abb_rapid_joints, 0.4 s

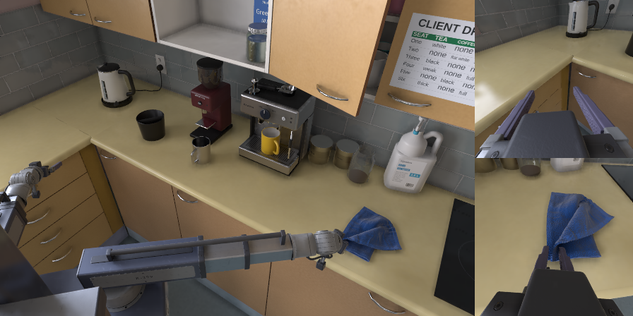R joints 94 105 107 33 -57 -49, 103 -919 932, 41 -58 -70, -82 -58 0, 20. L joints 0 4 15 0 -27 -1, 679 170 991, 89 0 -46, 0 -100 0, 80. Torso joints 610. Camera -498 -420 1906, 75 -15 -65, -20 -98 0
T_ROB_R: MoveAbsJ [94.2,104.6,106.8,32.8,-56.7,-49.4], vmax, fine, tool0;
T_ROB_R: g_MoveTo 20.4;
T_ROB_L: MoveAbsJ [0.2,3.5,14.8,0.4,-27.3,-0.5], vmax, fine, tool0;
T_ROB_L: g_MoveTo 80.0;
Set_torso [610.4];

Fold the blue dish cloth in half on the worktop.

T_ROB_R: MoveAbsJ [93.4,89.6,91.8,36.7,-52.0,-50.8], vmax, fine, tool0;
